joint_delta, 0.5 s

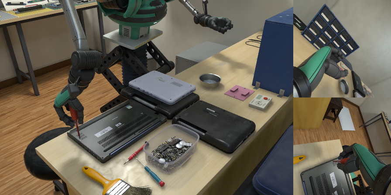R joints 11 121 -54 95 -70 66 -48, 203 -650 99, 11 19 -98, -87 -46 -19, 10, tips 16 33 124, 24 59 125, 6 56 125, -10 43 56, -22 42 51. L joints -66 59 31 137 41 22 95, 363 211 207, 37 -93 -2, -93 -36 -3, 42, tips 15 -18 124, 23 -75 126, 6 -75 125, -10 -40 66, -21 -39 60. Torso joints 228. Base. Camera 765 -1092 584, -47 72 -51, 84 54 -2

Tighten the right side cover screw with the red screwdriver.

R539576412638281252218491t502517495i499491496m500496498r500500500l500500500 L501500499500500499499501t500500500i500500500m500500500r500500500l500500500 B500500500
